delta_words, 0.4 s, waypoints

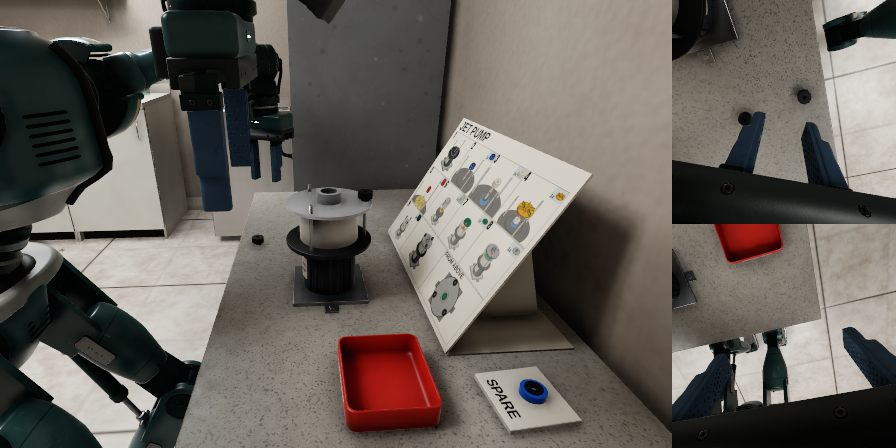R -91 100 345, 0 100 1, 7 1 -100, 110. L -140 236 797, 0 100 0, -92 0 40, 37. Base. Camera 404, 0 40 92, 100 0 0

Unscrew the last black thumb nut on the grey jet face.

R right 0 tipaway 0 L right 74 up 40 near 56 cw 34 B500500500
